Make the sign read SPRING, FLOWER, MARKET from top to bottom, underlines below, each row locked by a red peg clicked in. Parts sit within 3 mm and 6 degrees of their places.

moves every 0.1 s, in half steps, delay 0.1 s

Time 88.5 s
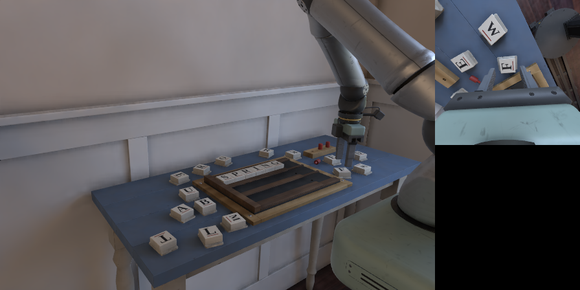C518 R600591489500600500509500400054e553474437

R500540498
R500534498
R502522500
R500510500
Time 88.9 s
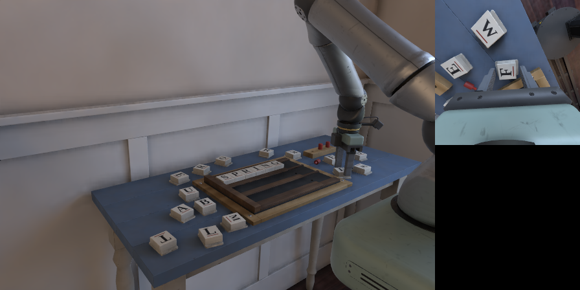C518 R601598489500600500509500400054e554477441

hold
R500500500
R500500500498500500476
R500500500
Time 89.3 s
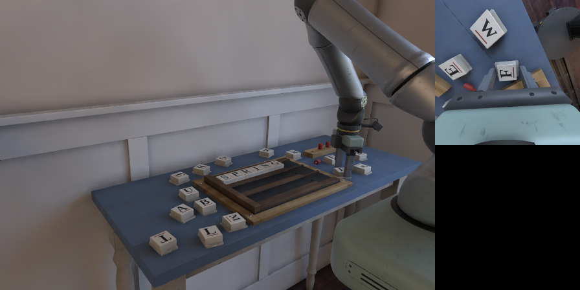C518 R601599489500600500509500400054e554478442

hold
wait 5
R500498500
hold
hold
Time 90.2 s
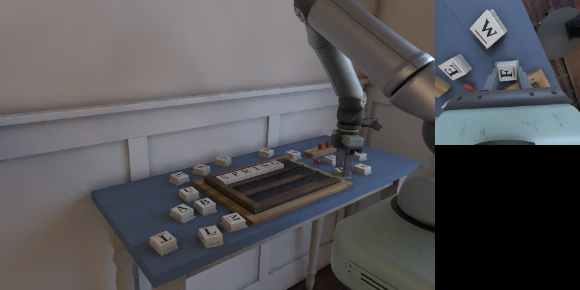C518 R601599489500600500509499400039e554478442

hold
R500486500
R500470500e497486483
R492450499500496500500e493476470
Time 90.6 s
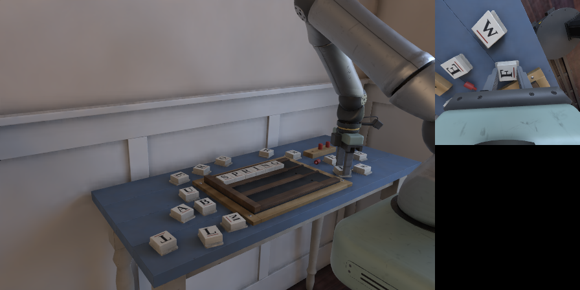C518 R601597489500600500509500400039e554478441

R480440500500490500500e491468458
R451452500500478500500e486470453
R423472499500466500500e478478451
R401488497500456500500e472488452
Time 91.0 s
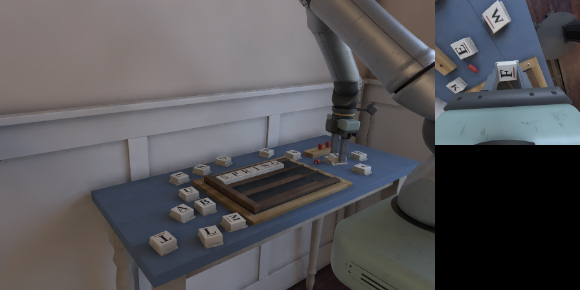C518 R593586489500600500521500402039e552471433

R393500497500452500500e471496458
R403510497500456500500e475502471
R425518499500466502500e480508484
R456528498500480502500
